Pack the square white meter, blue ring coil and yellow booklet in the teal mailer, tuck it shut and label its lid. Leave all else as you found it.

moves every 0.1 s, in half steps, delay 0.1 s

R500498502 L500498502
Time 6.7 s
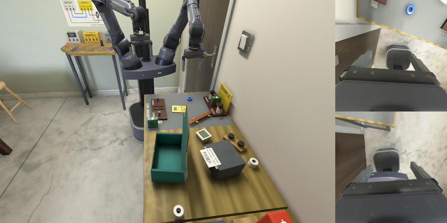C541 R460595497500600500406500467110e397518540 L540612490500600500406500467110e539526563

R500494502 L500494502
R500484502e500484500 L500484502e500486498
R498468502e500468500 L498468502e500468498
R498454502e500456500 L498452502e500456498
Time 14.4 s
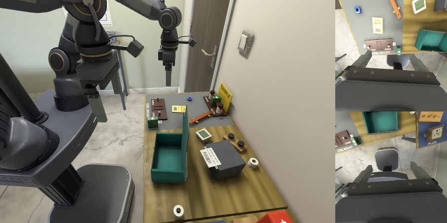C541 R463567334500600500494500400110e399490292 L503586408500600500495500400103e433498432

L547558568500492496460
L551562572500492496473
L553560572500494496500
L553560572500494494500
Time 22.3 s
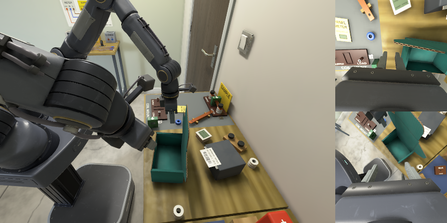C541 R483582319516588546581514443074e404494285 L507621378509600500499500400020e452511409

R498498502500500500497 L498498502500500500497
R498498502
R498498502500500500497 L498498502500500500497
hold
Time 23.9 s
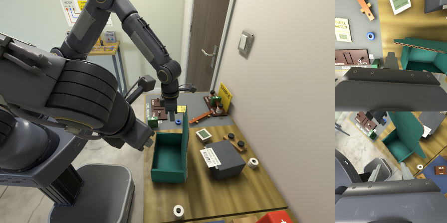C541 R483582320516587546581515443050e405494285 L507621378508600500499500400000e452511409

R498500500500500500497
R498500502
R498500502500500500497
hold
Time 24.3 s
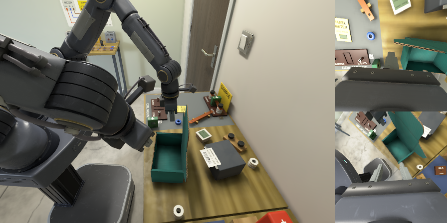C541 R483582319516587546581515443044e405494285 L507621378508600500499500400000e452511409

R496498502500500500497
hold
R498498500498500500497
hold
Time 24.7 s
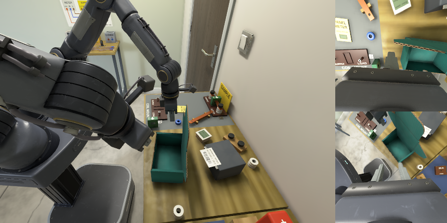C541 R483582319516587546581515443038e405494285 L507621378508600500499500400000e452511409

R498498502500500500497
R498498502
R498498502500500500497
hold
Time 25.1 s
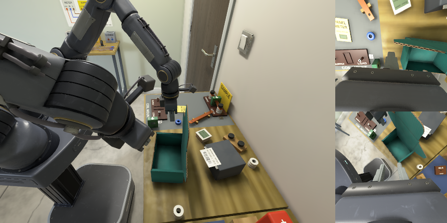C541 R483582319516587546581515443032e405494285 L507621378508600500499500400000e452511409

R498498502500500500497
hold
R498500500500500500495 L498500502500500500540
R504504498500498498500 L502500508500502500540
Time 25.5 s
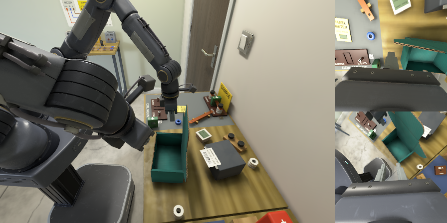C541 R483582319516587546581515443024e405494285 L507621378508600500499500400000e452511409

R512510493502492496500 L507502518500504498540
R529520483506486492500 L516506539500508498540
R545532470508478490500 L523512561500514500540
R560542465511472488500 L531514573498516500535
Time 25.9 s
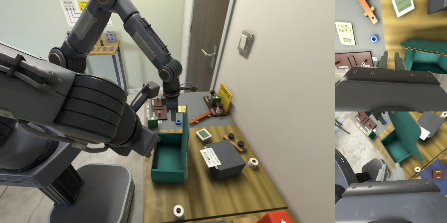C541 R487585317516586549585513450024e409495284 L509623383509600500495501400027e453511411

R566546461511468486500 L533514578498518500500
R566546459511466484500 L525510563500514500500
R564546459513466485500 L516506543500510500500
R564548459513468487500 L509504524500506500500
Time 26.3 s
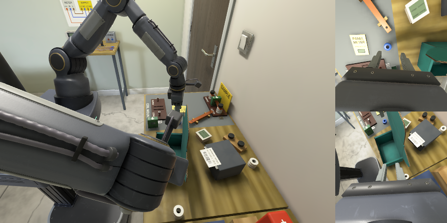C541 R501595308511580559596508472024e425506277 L515625397508600498484500401054e456515421

R560544461511472486500 L504500510
R547534470509476488500
R531524477504482492500 L498498502
R516510491502490496500
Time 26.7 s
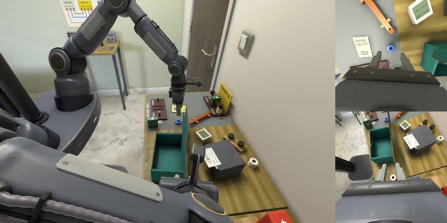C541 R513603301505575566600501492024e439522270 L516626399508600498482500402054e456516424

R506502496
hold
hold
R498498502
hold
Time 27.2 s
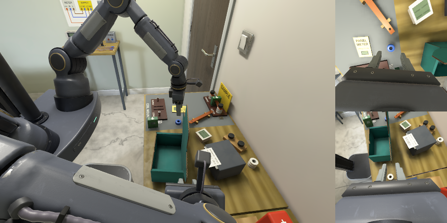C541 R514604300504574567600500494024e442526270 L516626399508600498482500402054e456516424

hold
R496496504 L498500504
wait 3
L498502500
L498514502
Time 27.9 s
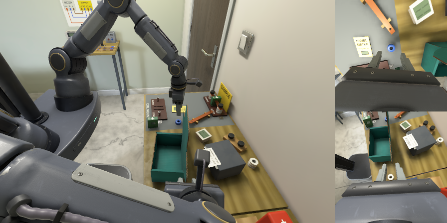C541 R514604300504574567600500494024e442526270 L516626400508600498482500402054e456516424

L496530502
L496556504
L498574502
L498576502
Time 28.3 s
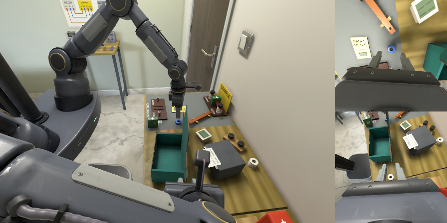C541 R514604300504574567600500494024e442526270 L516632400508600498482500402054e459519423

L498560502
L498540502
L498520502
hold
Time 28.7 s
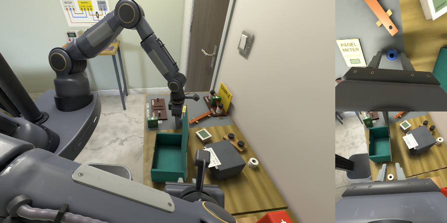C541 R514604300504574567600500494024e442526270 L516646400508600498482500402054e464527421

hold
hold
L498500500500500500497
hold
hold
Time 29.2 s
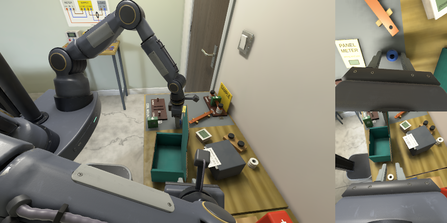C541 R514604300504574567600500494024e442526270 L516646400508600498482500402054e465527421

L500498502500500500497
hold
L498498500500500500497
hold
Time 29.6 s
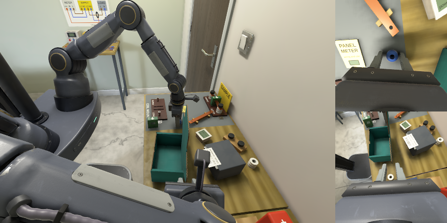C541 R514604300504574567600500494024e442526270 L516647400508600499482500402048e465528421

L498498500500500498497
hold
L498498502500500500497
hold
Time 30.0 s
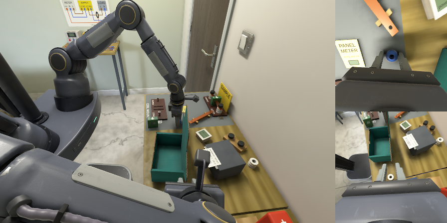C541 R514604300504574567600500494024e442526270 L516647400509600499482500402042e465527421

L498498502500500500497
hold
L498498500500500500497
hold
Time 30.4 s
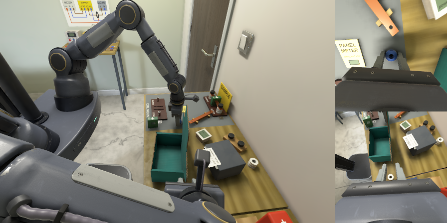C541 R514604300504574567600500494024e442526270 L516646400509600499482500402036e465527421

L498500500498500500497
hold
L498500502500500500497
L498492502
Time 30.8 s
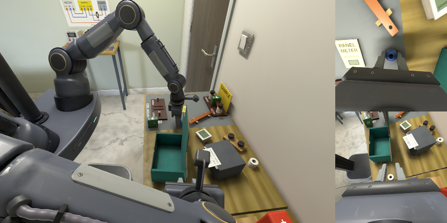C541 R514604300504574567600500494024e442526270 L516646400509600498482500402032e465527421

L498478502
L498454498
L492432494
L481422483500498500500
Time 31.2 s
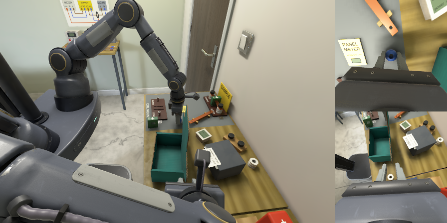C541 R514604300504574567600500494024e442526270 L516642400508600498482500402032e463525421

L467422467500496500500
L456432448500496500500
L451446432500494500500
L454462420500492500500
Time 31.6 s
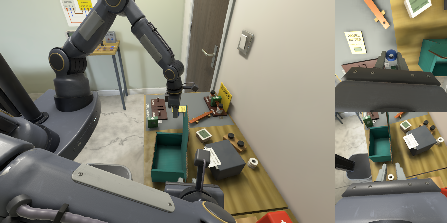C541 R514604300504574567600500494024e442526270 L510627393509600499484500401032e455514419

L458474408500492500500
L464482400500494500500
L470486399500494500500
L474488401500494500500
